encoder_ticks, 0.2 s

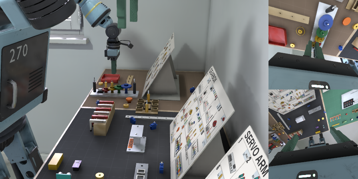R joints 115 14 -69 85 -78 114 -104, 430 -43 478, 0 0 -100, 0 -100 0, 110. L joints 49 111 -83 107 97 -45 2, 176 625 119, -1 0 -100, 14 -99 0, 12. Torso joints 504. Base. Camera 650 -871 600, -22 91 -35, 97 24 0
3351,2205,1258,3014,1162,3350,866,110,2604,3314,1105,3264,3149,1532,2074,12,504,0,0,2048

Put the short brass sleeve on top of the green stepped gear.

3351,2206,1259,3015,1162,3350,866,110,2597,3283,1150,3285,3109,1501,2147,0,504,0,0,2048
